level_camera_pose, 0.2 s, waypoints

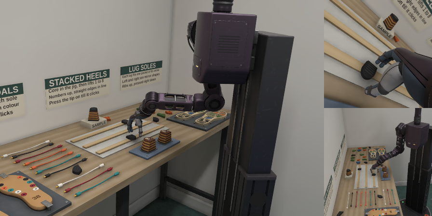R -96 556 1363, 0 100 0, -68 0 73, 58, tips 12 4 104, 20 74 105, 5 74 106, -8 34 56, -18 33 50. Base. Camera 601, 2 30 95, 100 -5 0
R476639591500600500432500573058t500500500i500500500m500500500r500500500l500500500 B500500500

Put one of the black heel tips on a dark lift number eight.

R472640591500600500433500574058r500500499
